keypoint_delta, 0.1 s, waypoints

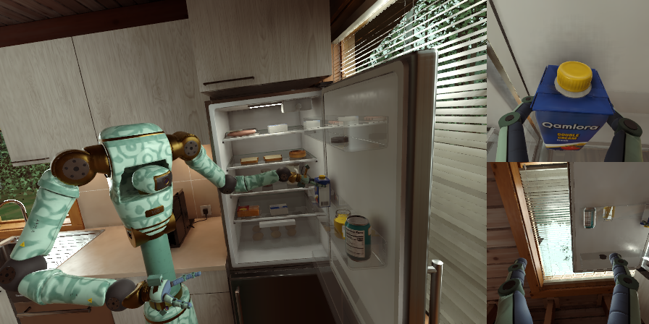R -165 380 461, 100 0 -2, 2 0 100, 83, tips 0 -50 96, 0 49 97. L 304 332 952, 94 35 -4, -4 0 -100, 48, tips 0 32 96, 0 -27 97. Camera 1661, -2 20 98, 99 12 0

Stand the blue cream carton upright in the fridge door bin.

R499500500t500500500i500500500 L500500501501500514500500485t500482497i500527492
